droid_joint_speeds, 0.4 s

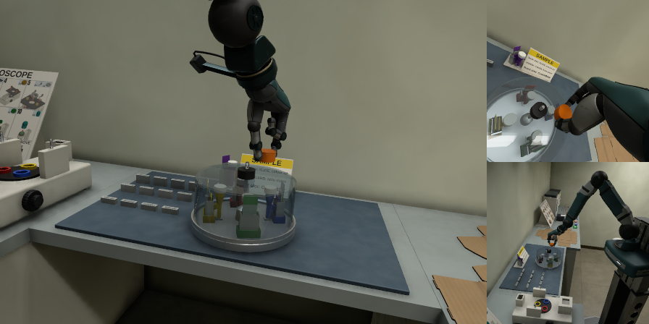R joints 49 39 119 -14 -1, 418 -385 171, -1 0 -100, 67 -75 0, 16, tips 15 26 124, 15 69 126, 6 45 63. Torso joints 827. Base. Camera -186 -270 313, 96 -12 -26, -10 -99 7

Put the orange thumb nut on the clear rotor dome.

[-0.03, 0.02, 0.01, -0.03, 0.02, 0.99, 0.000, 0.000, 0.000, 0.000, 0.000, 0.000, 0.000, 0.000, 0.000, 0.000, 0.000, 0.000, 0.000]
